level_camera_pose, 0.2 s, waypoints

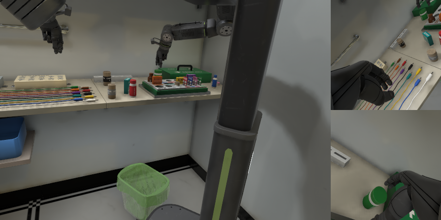R -23 190 1265, -2 100 -1, -22 1 98, 73, tips 12 -4 104, 20 83 106, 5 82 105, -9 35 54, -18 33 49. L -384 94 796, 0 100 0, 22 0 -98, 9, tips 13 -28 104, 20 -50 105, 5 -50 105, -8 -34 55, -18 -33 50. Base. Camera 1107, 2 35 94, 100 -7 0
R494548566498600499478501598073t500500500i500500500m500500500r500500500l500500500 L404524449500600500522500402009t500500500i500500500m500500500r500500500l500500500 B500500500

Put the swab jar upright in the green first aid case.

R494547573500600500481500598073r500500501 L404524449500600500522500402010m499499500
